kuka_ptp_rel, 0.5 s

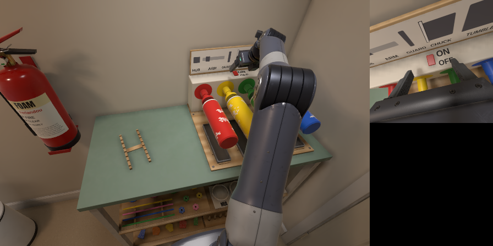R joints 29 47 41 22 56 -36, 720 -281 245, 66 0 -75, 0 -100 1, 88. Torso joints 407. Base. Head -12 44. Camera 22 135 637, 70 -15 -70, -21 -98 0

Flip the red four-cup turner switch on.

PTP_REL {A1 -0.77, A2 2.25, A3 -3.36, A4 -0.30, A5 0.28, A6 1.14}
